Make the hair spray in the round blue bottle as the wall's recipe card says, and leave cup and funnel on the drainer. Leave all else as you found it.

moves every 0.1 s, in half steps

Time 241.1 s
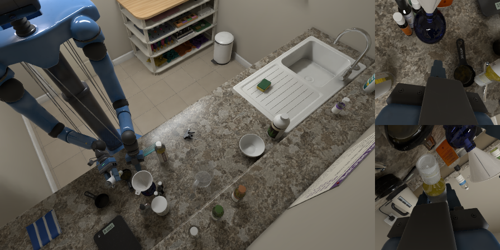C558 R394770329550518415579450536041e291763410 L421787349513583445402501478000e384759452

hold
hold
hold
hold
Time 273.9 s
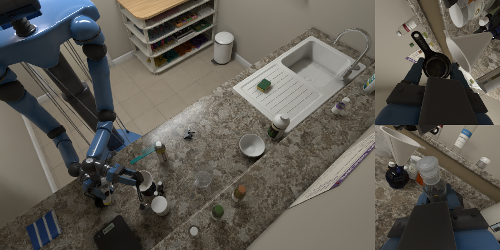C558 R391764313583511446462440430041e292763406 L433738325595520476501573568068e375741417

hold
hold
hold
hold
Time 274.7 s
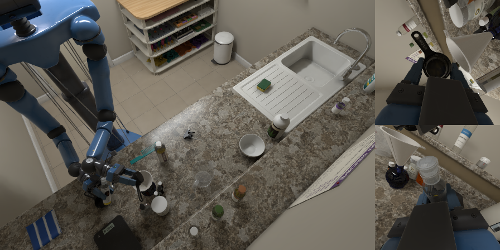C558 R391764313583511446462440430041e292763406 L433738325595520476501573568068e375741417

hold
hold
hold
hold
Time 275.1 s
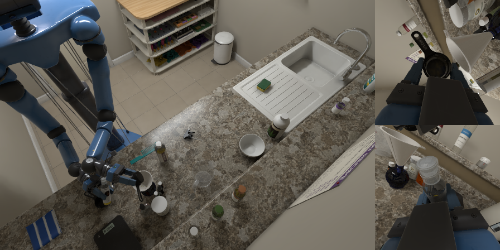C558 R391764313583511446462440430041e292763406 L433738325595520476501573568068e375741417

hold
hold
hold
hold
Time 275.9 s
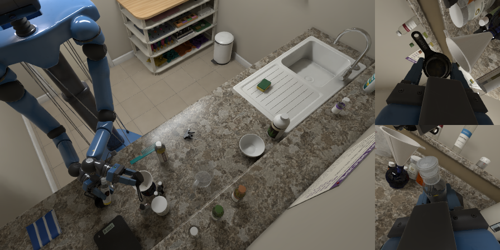C558 R391764313583511446462440430041e292763406 L433738325595520476501573568068e375741417

L505500504496500509500
L509500504489500522500
L514500505482500539500
L517500507477500555500
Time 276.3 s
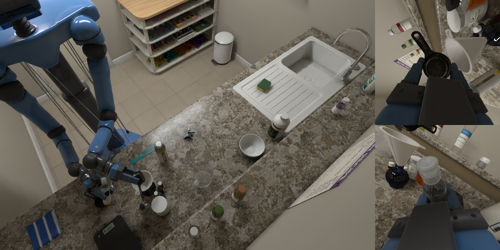C558 R391764312583511446462440430041e292763406 L435738326589538473485578560068e377741417

L518498509475502561500
L517500507472502561500
L517498507472500561500
L515498506474500563500
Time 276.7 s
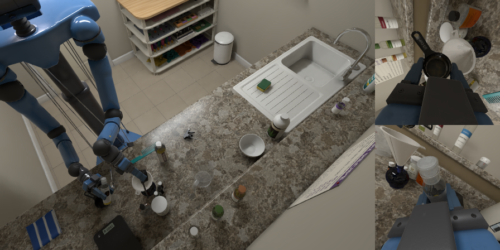C558 R391763313583511446462440430041e292763406 L439738328563568462448573544068e385740417

L512500507474500563500
L511502506474500563500
L509504504472500561500
L506506505472500561500
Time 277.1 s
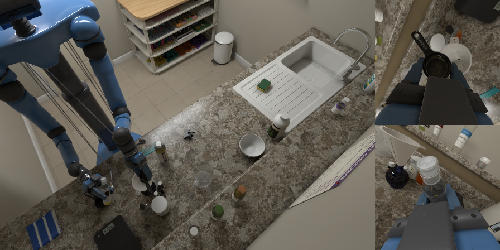C558 R391764312583511446462440430041e292763406 L441739328528579446419549531068e397738419

L503508502474502563500
L502510501474502563500
L500512500474500563500
L495512506474500558500
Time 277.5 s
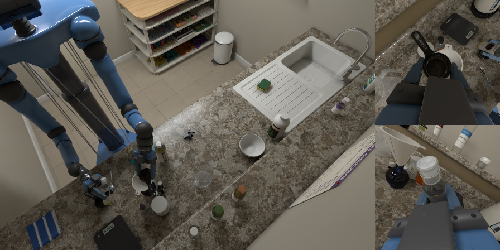C558 R391764313583511446462440430041e292763406 L441741329491571431404513525068e407739425

L470508530482500539500
L442504554490498520500
L424500566
L415500569
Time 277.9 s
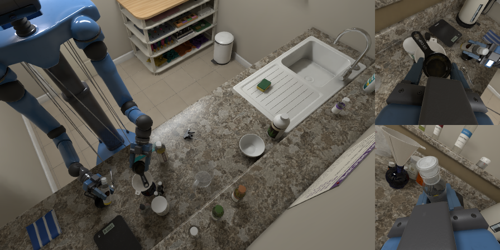C558 R392764313583511446462440430041e292763406 L429741341483564426403501524068e403748436

L407502563500498500500
L405504554
L404506546
L406510540502498501500
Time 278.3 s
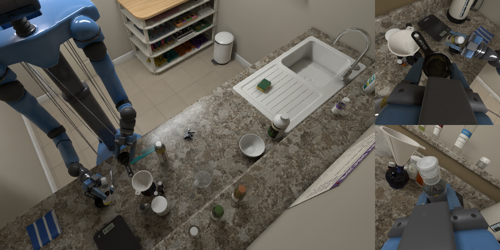C558 R391764313583511446462440430041e292763406 L408742352484564425402501522068e390756447

L420524528
L435540517
L459560505500500500500
L480576493500498500500
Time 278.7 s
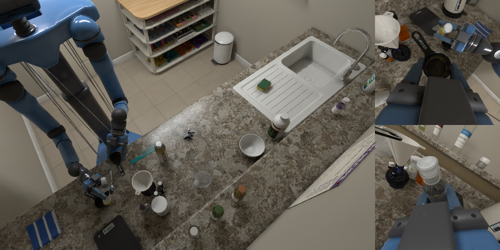C558 R391763313583511446462440430041e292763406 L396753355484565425402500521068e381761458

L496592482
L505604476
L511608476
L511606476
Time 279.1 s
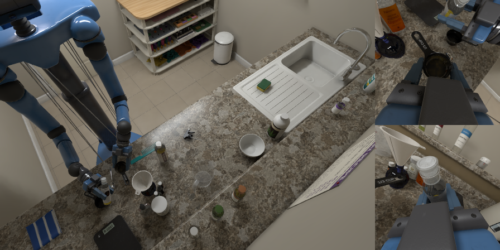C558 R391764313583511446462440430041e292763406 L397775350484565425402500520068e378762464

L508596479
L506584485
L505566494
L503546500
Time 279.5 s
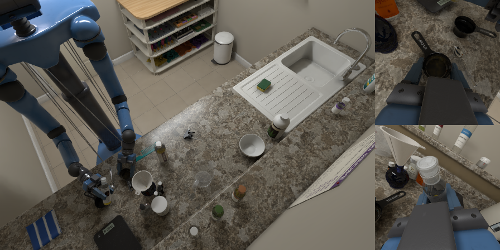C558 R391764312583511446462440430041e292763406 L398792347485565425402500521068e378762465

L500526503
L499512502500498500500
hold
hold
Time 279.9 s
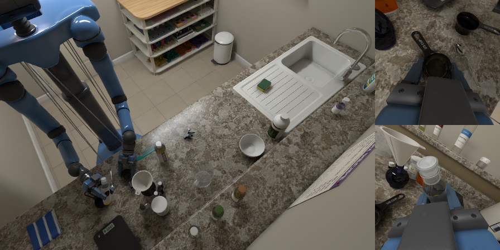C558 R391763313583511446462440430041e292763406 L398795347485565425402500520068e378762465

hold
hold
hold
hold
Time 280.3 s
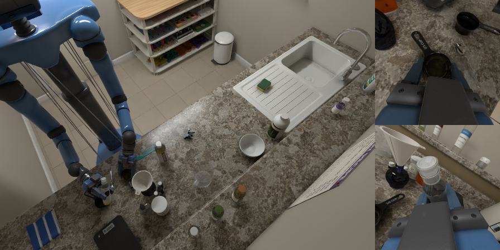C558 R391764313583511446462440430041e292763406 L398795347485565425402500520068e378762465

hold
hold
L500500500500500500520
hold
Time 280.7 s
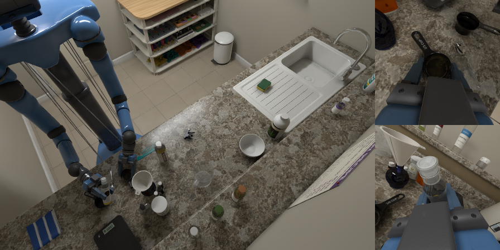C558 R391763313583511446462440430041e292763406 L398795347485565425402500520068e378762465

hold
hold
L500500500
hold
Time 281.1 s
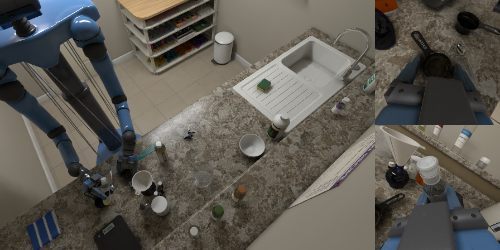C558 R391764313583511446462440430041e292763406 L398795347485565425402500520088e378762465

hold
hold
hold
hold
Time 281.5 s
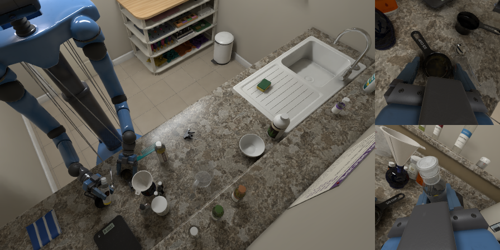C558 R391764313583511446462440430041e292763406 L398795347485565425402500520088e378762465

L498498499
hold
hold
hold
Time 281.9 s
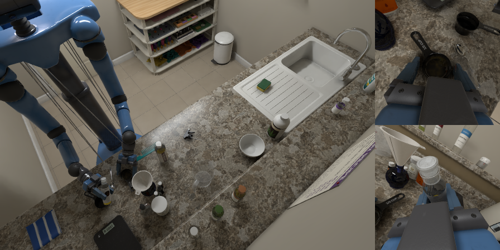C558 R391764313583511446462440430041e292763406 L398795347485565425402500520088e378762465

L502488511
L505474524
L509458539
R500500503 L513442547
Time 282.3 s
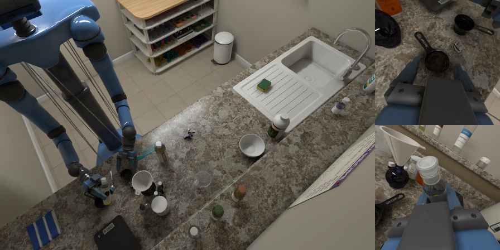C558 R391764312583511446462440430041e292763406 L400788353485565425402500519088e377762469

R507500518503498502500 L529428531498496499500
R514504538506494502500 L546418512496490499500
R527508565510490503500 L558412496494486501500
R539510588514486505500 L564410487493486500500
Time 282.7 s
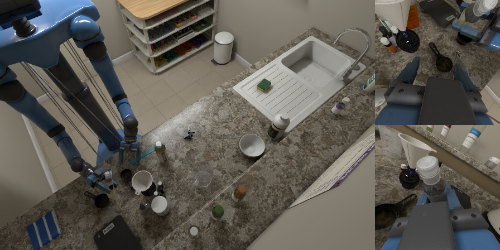C558 R396765323586516451467444424041e290763408 L410770355491562422401501512088e378762468

R544510599514484505500 L566410484493486500500
R544510602516482505500 L568412485493484500500
R543510604516482505500 L572412483493482500500
R541510602516482505500 L575416483493482500500
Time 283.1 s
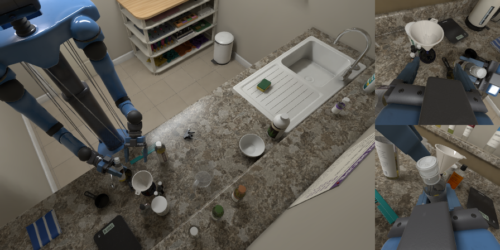C558 R405767346590524464479452415041e287763411 L426750352501557418400501499088e386760457

R544510602516482505500 L577420483493482500500
R545510600516482505500 L580424482493482500500
R550512597516482505500 L586428481491480498500
R556512593516482505500 L583432482491480498500
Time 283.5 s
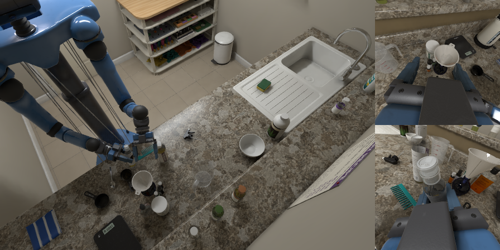C558 R416770367593531480492463407041e288763411 L444734348513552416401501485088e396755447

R562510588515480506500 L564446487493484500500
R565510583517480507500 L542466494494490501500
R571510579518480506500 L521484495
R577510577518480506500 L506494499500498500500
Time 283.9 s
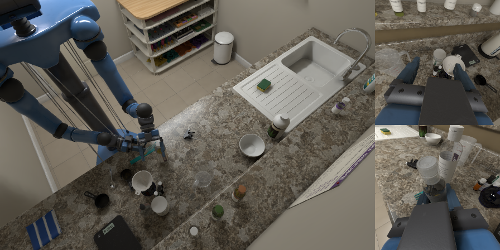C558 R431773385593537497507475403041e298762408 L452727346518550415402500479088e402751442

R582510571518480506500
R585510567518480506500
R586510566518480506500
R586508566518482506500
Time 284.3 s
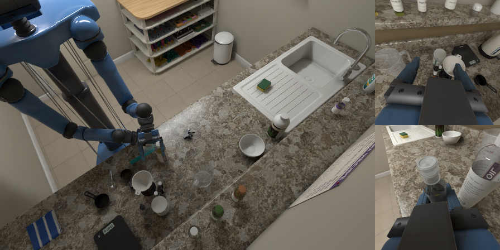C558 R450775401590540516522489403041e316758406 L452727346519550416402500478088e402751442

R583508563518482506500
R574512557516482505500
R552524538512488504500
R524534518506494502500
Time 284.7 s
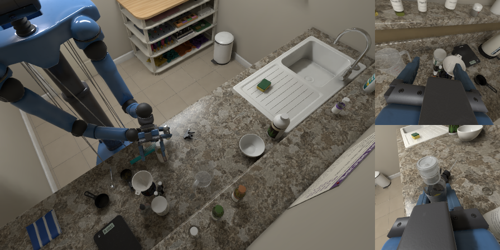C558 R463780411586541530532500405041e333751405 L452728346519550416402500478088e402751442

R506534505
R500528500
R498518499
R500510500
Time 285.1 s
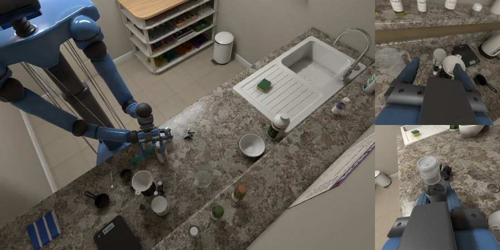C558 R464785412586540530533501406041e335750405 L452727346519550416402500478088e402751442

hold
hold
hold
hold
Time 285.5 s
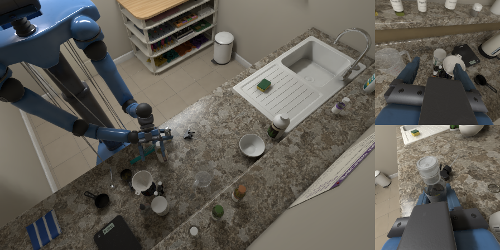C558 R464786412586541530533500406041e335750405 L452728346519550416402500478088e402751442

R498500499500500500525
hold
R500500500
hold
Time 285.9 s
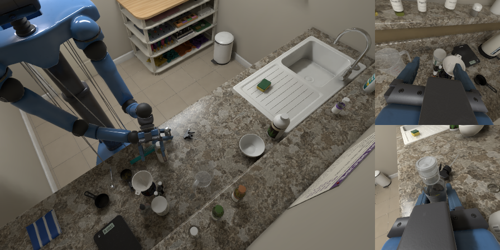C558 R464786412586541530533500406051e335750404 L452727346519550416402500478088e402751442

hold
hold
hold
hold
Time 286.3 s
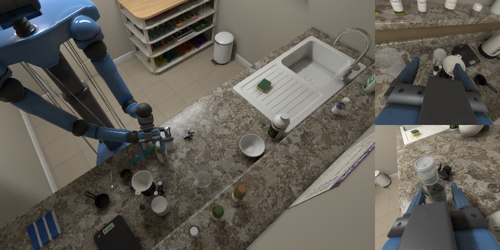C558 R464786412586541530533500406066e335750404 L452727346519550416402500478088e402751442

hold
hold
hold
hold
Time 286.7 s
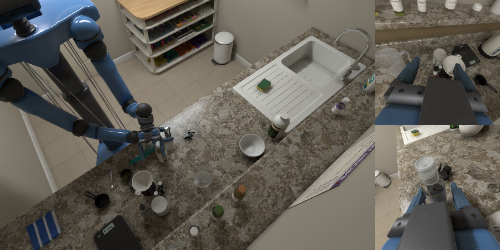C558 R464786412586541530533500406066e335750404 L452727346519550416402500478088e402751442

hold
R485496497
R468494489
R447492481
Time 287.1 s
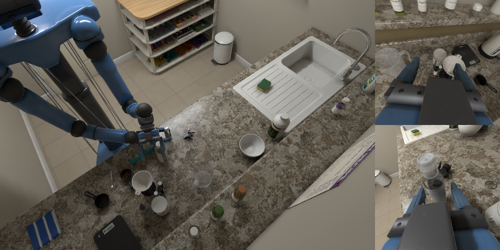C558 R459785410586541530533500406066e331752404 L452728346519550416402500478088e402751442

R428488477500500500522
R414488469501500498500
R407486464504500495500
R404486462502500494500
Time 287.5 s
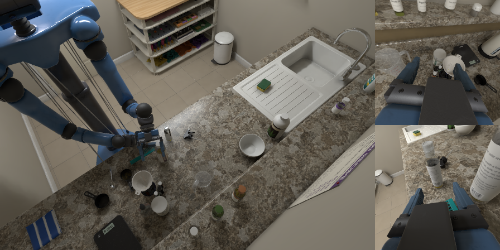C558 R440782403587539530532501405083e314759405 L452727346519550416402500479088e402751442

R402486460502500494500
R402486460505500494500
R404486459505500494500
R414484459502500494500
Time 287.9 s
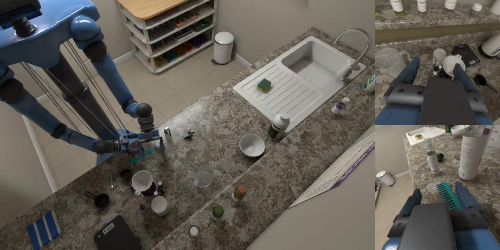C558 R418779394589535531532502405088e295762408 L452727346519550416402500479088e402751442

R430484461503500492500
R455484460503500492500
R481484459503500492500
R510484460502500491500
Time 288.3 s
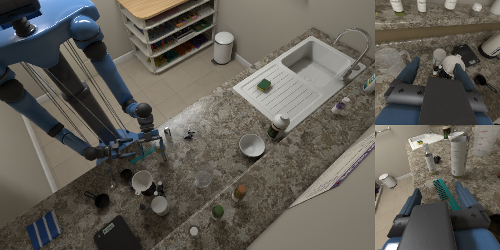C558 R410776385590529531532502405088e289763410 L452727346519550416402500478088e402751442

R537484460503502490500
R564482460503502490500
R583480462503502490500
R594480463501502488500
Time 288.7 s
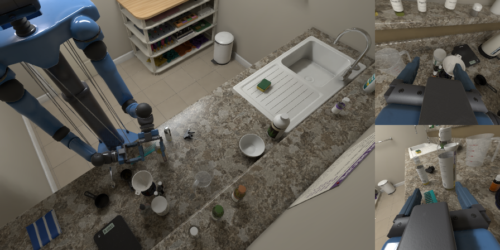C558 R425772376593521531531501405088e301761402 L452727346519550416402500478088e402751442

R593482464500502490500
R573484472500502493500
R546490482501502496500
R520496493
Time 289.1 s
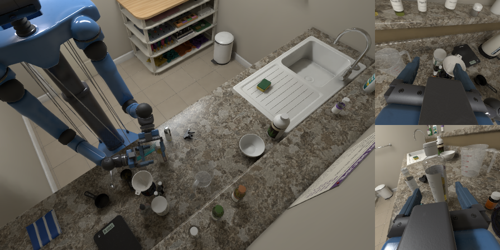C558 R439769371594516530531500405088e315757395 L452728346519550416402500478088e402751442

R506496499 L497498500
hold
hold
hold
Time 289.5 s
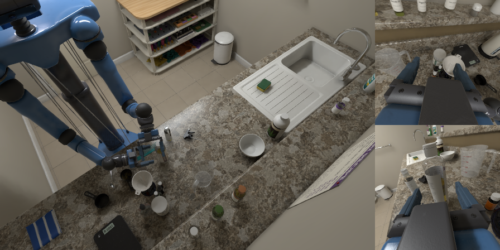C558 R440769371594516530530500405088e316757394 L452727346519550416402500478088e402751442

hold
hold
hold
hold
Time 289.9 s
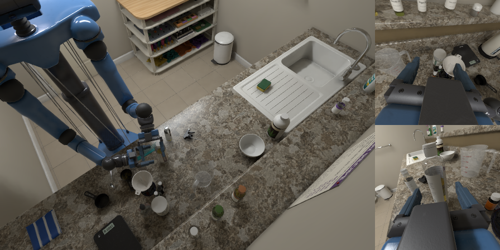C558 R440769371594516530530500405088e316757394 L452727346519550416402500478088e402751442

hold
R508502503
R518504506
R533504512501500498500
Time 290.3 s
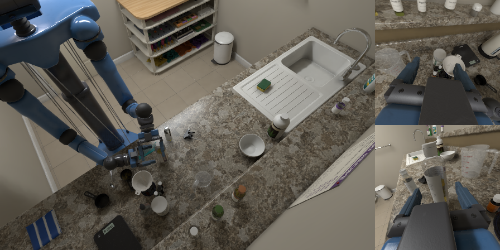C558 R442769372594516530530500405088e317756394 L452727346519550416402500478088e402751442

R544506515
R550506517
R548504516
R539504514
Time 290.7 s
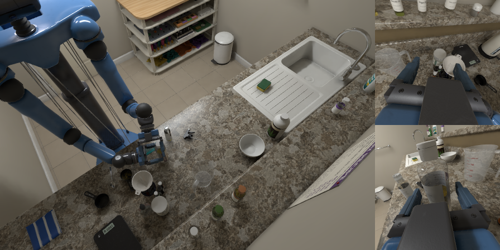C558 R453771375594515530530500405088e325753392 L452727346519550416402500478088e402751442

R528502509
R518502506
R510500503
hold
